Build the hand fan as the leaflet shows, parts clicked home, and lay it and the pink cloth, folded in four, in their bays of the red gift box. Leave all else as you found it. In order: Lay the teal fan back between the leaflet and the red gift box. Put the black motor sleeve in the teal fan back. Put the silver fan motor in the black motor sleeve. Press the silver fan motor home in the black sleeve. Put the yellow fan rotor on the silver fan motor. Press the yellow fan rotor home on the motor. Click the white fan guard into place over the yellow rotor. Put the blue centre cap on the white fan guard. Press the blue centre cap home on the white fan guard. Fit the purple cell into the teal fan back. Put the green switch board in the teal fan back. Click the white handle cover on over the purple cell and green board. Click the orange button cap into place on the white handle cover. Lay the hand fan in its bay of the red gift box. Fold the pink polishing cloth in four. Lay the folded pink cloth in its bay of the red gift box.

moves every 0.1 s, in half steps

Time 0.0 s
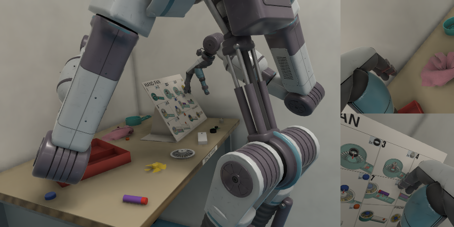C512 R524542569500600499439501580119t521486652i530630654m506630655e623548501 L415541514500600499560499420119t521514652i530370654m506370654e422553401

hold
L501502507501502502500t500497501i500503501m500504500
L503504520504506502500t500495501m500502500
L508510542507514505500t500478505i500514504m500508501
L512514564512522509500t500499500i500502500m500502500
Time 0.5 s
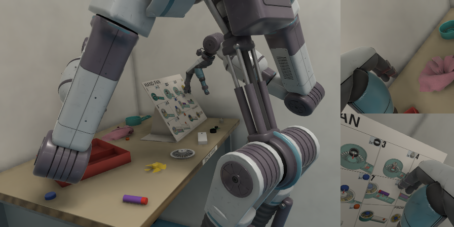C512 R524541569500600499439501580119t521486652i530630654m506630655e623548501 L415542520498600502555503416103t521501655i530379656m506376655e422553402

L515520584517528509500t500493501i500503501m500503500
L518524598521532511500t500484501i500508501m500505500
L519528605523536510500t500506499i500494498m500499500
L520528606525538509500
L517526606525536506500i500491498
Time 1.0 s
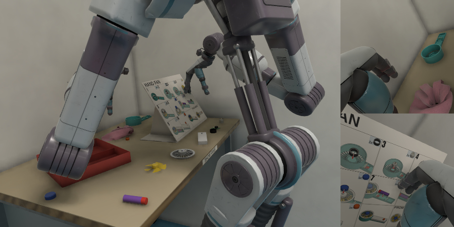C512 R524542570500600499439501580119t521486652i530630654m506630655e623548501 L420548545493598521527522406110t521506654i530376655m506375655e422552407

L516526607524536504500
L515526610516536500500
L515522613506538498500
L517520616493538498500
L517520619482538499500
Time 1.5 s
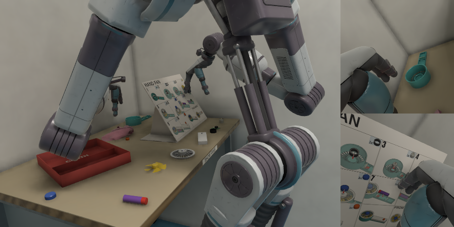C512 R524541569500600499439501580119t521486652i530630654m506630655e623548501 L424555573500597525496525403114t521509653i530375655m506375655e417546424

L518518620474536503500
L518516620471536505500
L520518616474536505500
L521520611478536504500
L518522598485532504500
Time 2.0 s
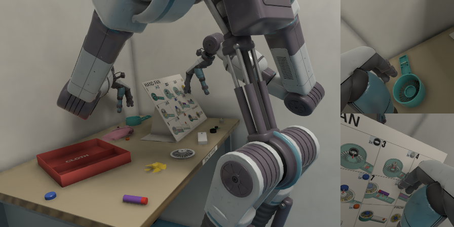C512 R524542570500600499440501580119t521486652i530630654m506630655e623548501 L429561601501600502466502406114t521509653i530375655m506375655e417524462

L515522584492526503500
L511520563498518501500
L508514542501512502500
L503508523503508500500
hold
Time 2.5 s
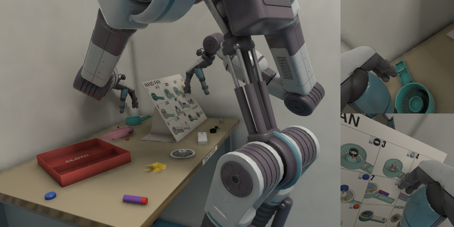C512 R524542570500600499439501580119t521486652i530630654m506630655e623548501 L431564613500600500454500411114t521509653i530375655m506375655e425513480

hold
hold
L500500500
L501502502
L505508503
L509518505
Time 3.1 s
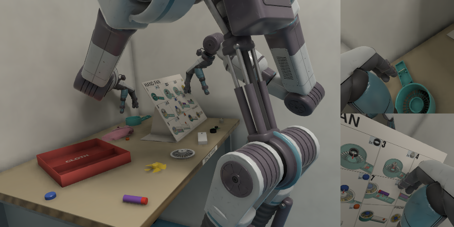C512 R524542570500600499439501580119t521486652i530630654m506630655e623548501 L431565614500600501453501411114t521509653i530375655m506375655e426513481

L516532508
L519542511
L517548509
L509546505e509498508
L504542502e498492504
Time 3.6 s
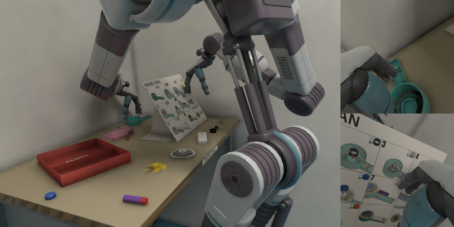C512 R524542570500600499439501580119t521486652i530630654m506630655e623548501 L435575615500600500453500412114t521509653i530375655m506375655e430514483

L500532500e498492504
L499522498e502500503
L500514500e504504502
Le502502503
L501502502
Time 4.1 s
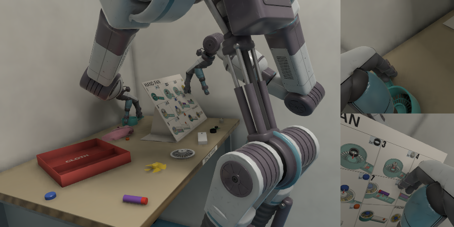C512 R524542569500600499439501580119t521486652i530630654m506630655e623548501 L434580615500600500453500412114t521510653i530375655m506375655e430513483

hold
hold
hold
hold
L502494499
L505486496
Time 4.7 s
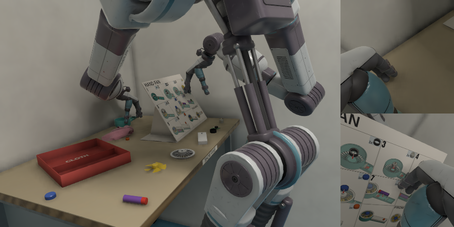C512 R524542570500600499439501580119t521486652i530630654m506630655e623548501 L435580616500600500453500412114t521509653i530375655m506375655e430513483

L505472496
L501462494
L486456495501494504500
L472460494503490508500
L455470495504484512500
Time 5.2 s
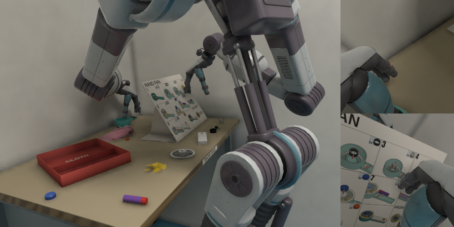C512 R524542570500600499439501580119t521486652i530630654m506630655e623548501 L433571615497600502457500410114t521509653i530375655m506375655e426513480

L443482492505482513500
L443492492507480515500
L448500492505482513500
L465504494504486512500
L476504496502492509500
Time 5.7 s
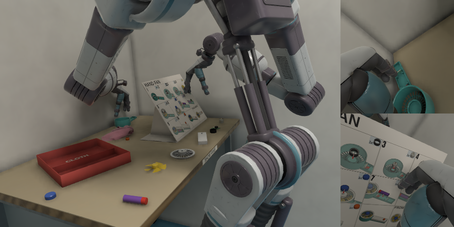C512 R524542569500600499439501580119t521486652i530630654m506630655e623548501 L419569613485599505471500404114t521509653i530375655m506375655e420515474

L490504497501496504500
hold
hold
hold
L502508503
L504518505
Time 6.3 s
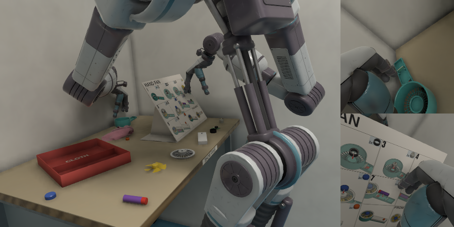C512 R524541569500600499439501580119t521486652i530630654m506630655e623548501 L418570613483598505473500404114t521509653i530375655m506375655e419515473

L507534505
L507542505
L505542503
L500534503
L500524500
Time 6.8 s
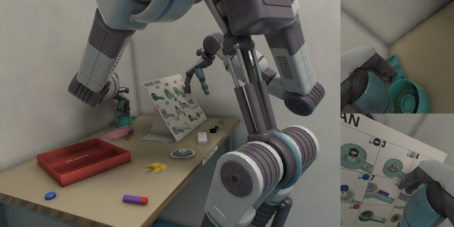C512 R524542570500600499439501580119t521486652i530630654m506630655e623548501 L419579614483598505472500404114t521509653i530375655m506375655e423517475

L500516500
hold
L500502500
hold
hold
Lt500497500i500502500m500503500
